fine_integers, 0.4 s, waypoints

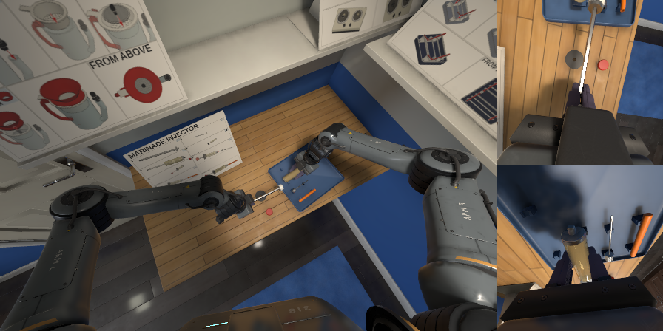R 455 -273 58, -14 31 -94, -91 -41 0, 32. L 335 -32 119, 12 -36 -92, -95 -31 0, 7. Base. Head -9 69. Camera 215 -8 873, 36 -5 -93, -15 -99 0
45492,-27323,5789,-24599,15824,4224,3206,33490,-3154,11936,23261,-16925,4612,717,0,0,0,-1493,12017

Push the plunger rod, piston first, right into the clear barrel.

41923,-26799,11332,-23705,16984,4129,0,33438,-3180,11953,23251,-16917,4631,17,1,11,-2,-1480,12009
